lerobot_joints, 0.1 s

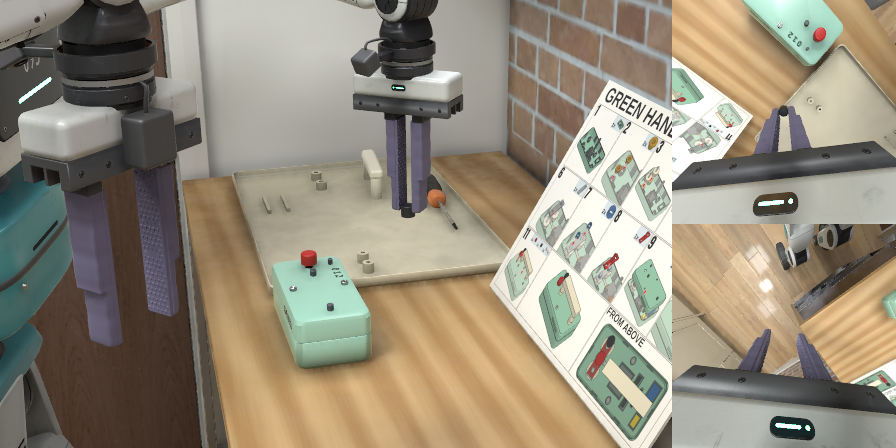R joints 145 74 -120 124 -65 102 -100, 323 -330 236, 0 0 -100, 52 85 0, 49. L joints 105 39 -107 84 102 -84 107, 530 229 121, 1 0 -100, -90 44 -1, 16. Torso joints 381. Base. Camera 529 -1031 574, -7 93 -36, 100 6 -3
{"right_j1.pos": 145.4, "right_j2.pos": 74.2, "right_j3.pos": -119.9, "right_j4.pos": 123.7, "right_j5.pos": -65.3, "right_j6.pos": 102.4, "right_j7.pos": -100.2, "right_grip.pos": 38, "left_j1.pos": 105.4, "left_j2.pos": 38.5, "left_j3.pos": -107.2, "left_j4.pos": 84.2, "left_j5.pos": 102.4, "left_j6.pos": -83.7, "left_j7.pos": 107.1, "left_grip.pos": 13, "t1.pos": 381.3, "forward.pos": 0.0, "left.pos": 0.0, "turn_left.pos": 0.0}

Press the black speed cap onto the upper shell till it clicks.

{"right_j1.pos": 145.4, "right_j2.pos": 74.2, "right_j3.pos": -119.9, "right_j4.pos": 123.7, "right_j5.pos": -65.3, "right_j6.pos": 102.4, "right_j7.pos": -100.2, "right_grip.pos": 38, "left_j1.pos": 106.0, "left_j2.pos": 39.7, "left_j3.pos": -106.0, "left_j4.pos": 94.1, "left_j5.pos": 101.8, "left_j6.pos": -83.7, "left_j7.pos": 96.4, "left_grip.pos": 0, "t1.pos": 380.9, "forward.pos": 0.0, "left.pos": 0.0, "turn_left.pos": 0.0}
